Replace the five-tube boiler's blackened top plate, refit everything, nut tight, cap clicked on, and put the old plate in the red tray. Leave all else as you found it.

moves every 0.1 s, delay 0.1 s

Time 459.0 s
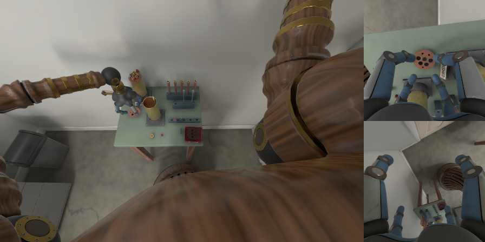C565 R667601321500600500407500462195t500390679i609500679m500609679r391500679e576528371 L418692362500600500436500577069t500545679i544500678m500456679r455500678e353580290

L499511498
L500517499
L500519499
L500516498
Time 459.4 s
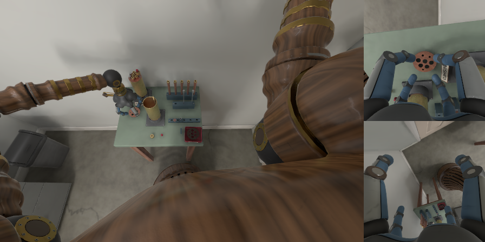C565 R667601321500600500407500462195t500390679i609500679m500609679r391500679e576528371 L418697362500600500436500577069t500545679i544500678m500456678r455500678e355585291

L499510498
L499504499
hold
hold
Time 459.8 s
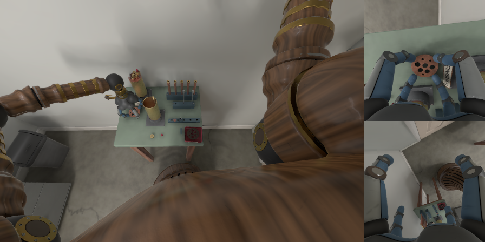C565 R667601321500600500407500462195t500390679i609500679m500609679r391500679e576528371 L418701362500600500436500577069t500545679i544500678m500456679r455500678e355586291

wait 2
Lt500496500i496500500m500504500r504500500
hold
Lt500496500m500504500
Lt500495500i496500500m500504500r504500500
Lm500504500r504500500
